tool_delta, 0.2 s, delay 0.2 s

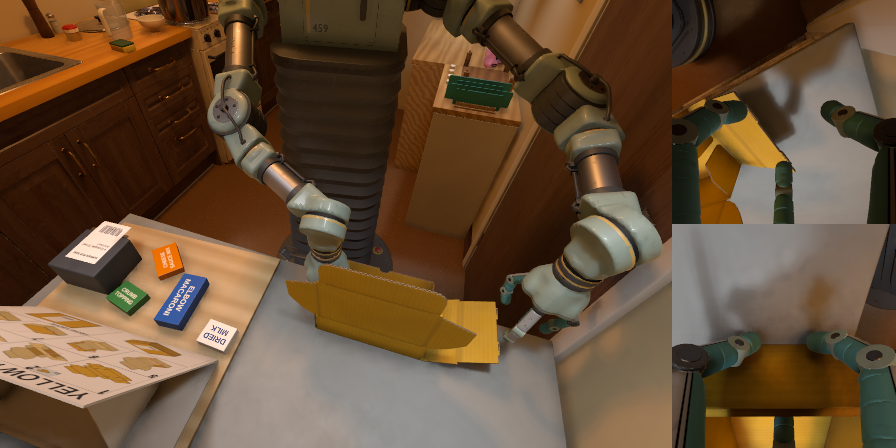R -1 626 384, 3 100 -1, 73 -2 68, 47, tips 0 -31 147, 27 16 146, -27 16 147. L 364 545 284, -6 100 3, 95 7 -29, 73, tips 0 45 147, 38 -22 147, -39 -23 147. Base. Camera 649, 2 72 70, 100 -3 0

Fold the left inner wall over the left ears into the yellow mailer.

R500500501t500499500i500500500m500500500 L495514550499500500501t500500500i500500500m501500500 B500500500
